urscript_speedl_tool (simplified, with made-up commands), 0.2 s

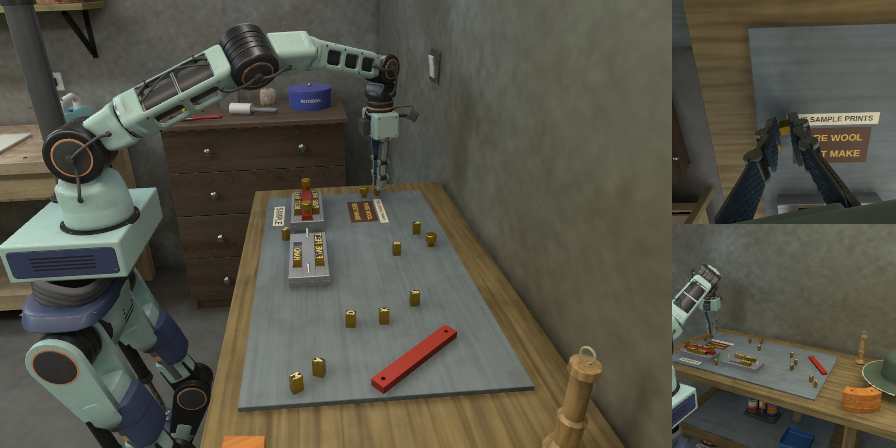R 98 458 1183, 0 100 0, 30 0 -95, 15. Base. Camera 517, -1 44 90, 100 3 0

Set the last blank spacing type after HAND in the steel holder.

speedl(in_tool([-0.084, 0.076, -0.108, 0.00, 0.00, -0.42]), a=5)
rq_move(238)
set_base([0.000, 0.000, 0.00])
